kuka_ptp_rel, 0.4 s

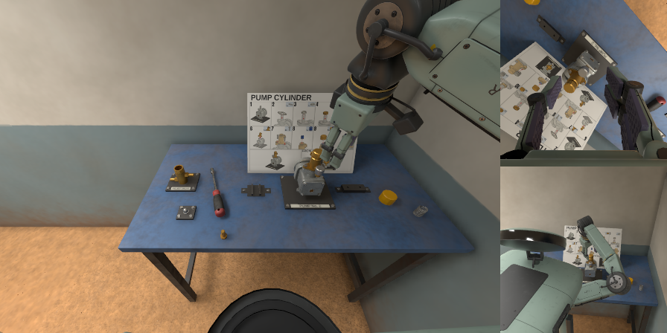R joints 79 113 -52 118 -66 100 172, 608 -73 279, 29 -5 -95, -80 53 -28, 60. Torso joints 597. Base. Camera 235 24 532, 70 21 -69, 29 -96 0

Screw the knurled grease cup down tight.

END
